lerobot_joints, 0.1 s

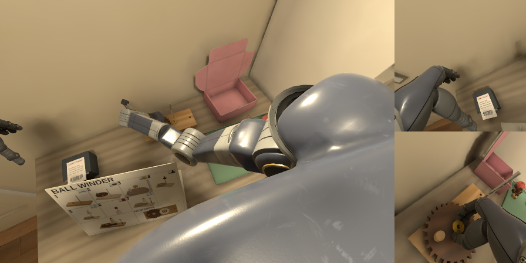R joints -27 44 3 29 -36 -81 120, 568 -87 63, 11 7 -99, 10 -99 -6, 22, tips 14 28 124, 24 65 125, 5 64 125, -9 41 57, -22 41 52. L joints 53 54 -48 107 40 -99 18, 509 291 390, 0 0 -100, -100 0 0, 96, tips 15 12 123, 21 -106 124, 4 -106 125, -13 -107 122, -28 -104 102. Torso joints 733. Base. Head -33 62. Camera 88 -32 795, 39 -26 -88, -55 -84 0
{"right_j1.pos": -27.5, "right_j2.pos": 44.1, "right_j3.pos": 3.4, "right_j4.pos": 28.8, "right_j5.pos": -36.2, "right_j6.pos": -81.3, "right_j7.pos": 120.3, "right_grip.pos": 22, "right_thumb_x.pos": 14.2, "right_thumb_y.pos": 28.1, "right_thumb_z.pos": 124.1, "right_index_x.pos": 23.8, "right_index_y.pos": 65.0, "right_index_z.pos": 125.0, "right_middle_x.pos": 5.4, "right_middle_y.pos": 64.3, "right_middle_z.pos": 124.6, "right_ring_x.pos": -9.4, "right_ring_y.pos": 41.0, "right_ring_z.pos": 56.9, "right_little_x.pos": -21.5, "right_little_y.pos": 40.9, "right_little_z.pos": 52.2, "left_j1.pos": 53.3, "left_j2.pos": 53.6, "left_j3.pos": -48.0, "left_j4.pos": 106.6, "left_j5.pos": 40.4, "left_j6.pos": -98.6, "left_j7.pos": 17.9, "left_grip.pos": 100, "left_thumb_x.pos": 15.1, "left_thumb_y.pos": 12.0, "left_thumb_z.pos": 123.1, "left_index_x.pos": 21.1, "left_index_y.pos": -105.7, "left_index_z.pos": 124.2, "left_middle_x.pos": 4.0, "left_middle_y.pos": -106.2, "left_middle_z.pos": 125.3, "left_ring_x.pos": -12.5, "left_ring_y.pos": -106.9, "left_ring_z.pos": 121.5, "left_little_x.pos": -28.1, "left_little_y.pos": -104.4, "left_little_z.pos": 102.2, "t1.pos": 733.2, "forward.pos": 0.0, "left.pos": 0.0, "turn_left.pos": 0.0, "pan.pos": -33.1, "tilt.pos": 61.9}

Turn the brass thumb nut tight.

{"right_j1.pos": -27.0, "right_j2.pos": 50.9, "right_j3.pos": 4.9, "right_j4.pos": 17.1, "right_j5.pos": -36.2, "right_j6.pos": -81.9, "right_j7.pos": 130.3, "right_grip.pos": 7, "right_thumb_x.pos": 17.3, "right_thumb_y.pos": 45.3, "right_thumb_z.pos": 119.1, "right_index_x.pos": 22.2, "right_index_y.pos": 56.2, "right_index_z.pos": 122.4, "right_middle_x.pos": 5.4, "right_middle_y.pos": 58.3, "right_middle_z.pos": 122.4, "right_ring_x.pos": -10.4, "right_ring_y.pos": 41.9, "right_ring_z.pos": 56.2, "right_little_x.pos": -21.4, "right_little_y.pos": 41.5, "right_little_z.pos": 51.2, "left_j1.pos": 53.3, "left_j2.pos": 53.6, "left_j3.pos": -47.9, "left_j4.pos": 106.7, "left_j5.pos": 40.5, "left_j6.pos": -98.7, "left_j7.pos": 18.0, "left_grip.pos": 100, "left_thumb_x.pos": 15.1, "left_thumb_y.pos": 12.0, "left_thumb_z.pos": 123.1, "left_index_x.pos": 21.1, "left_index_y.pos": -105.7, "left_index_z.pos": 124.2, "left_middle_x.pos": 4.0, "left_middle_y.pos": -106.2, "left_middle_z.pos": 125.3, "left_ring_x.pos": -12.5, "left_ring_y.pos": -106.9, "left_ring_z.pos": 121.5, "left_little_x.pos": -28.1, "left_little_y.pos": -104.4, "left_little_z.pos": 102.2, "t1.pos": 733.2, "forward.pos": 0.0, "left.pos": 0.0, "turn_left.pos": 0.0, "pan.pos": -33.0, "tilt.pos": 61.9}
